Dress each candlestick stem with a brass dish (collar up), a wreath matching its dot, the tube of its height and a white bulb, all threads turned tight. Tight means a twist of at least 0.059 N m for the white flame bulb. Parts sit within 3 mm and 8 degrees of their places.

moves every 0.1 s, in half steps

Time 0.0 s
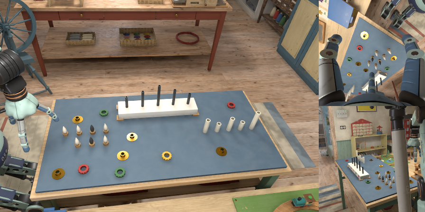C544 R404668383500600500484500599142t500418647i571541647m429541647e328586421

hold
E509510
E528534
E551560
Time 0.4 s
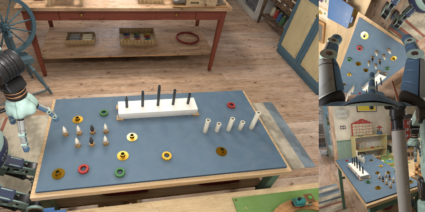C544 R404668383499600500484500599142t500418647i571541647m429541647e328586421

E562574
E556566
hold
hold
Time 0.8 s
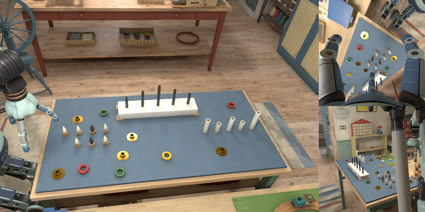C544 R404668383499600500484500599142t500418647i571541647m429541647e328586421

hold
hold
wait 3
B499501499
B497504493
